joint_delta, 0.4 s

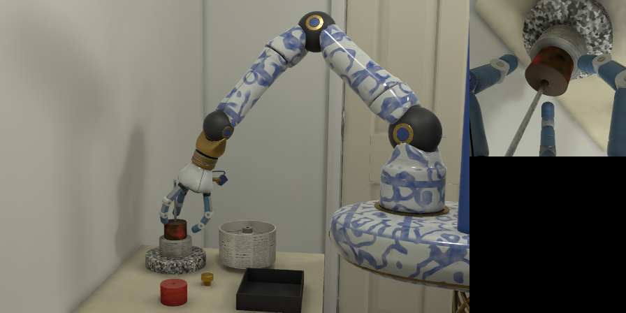R joints 24 44 38 108 -69 24 -63, 603 51 117, 40 4 -92, -54 82 -19, 75, tips 0 -46 146, 39 23 146, -39 23 146. Torso joints 567. Base. Camera -10 1356 489, 33 -93 -15, -94 -34 0

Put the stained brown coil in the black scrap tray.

R480510473500470481533501t500500500i500500500m500500500
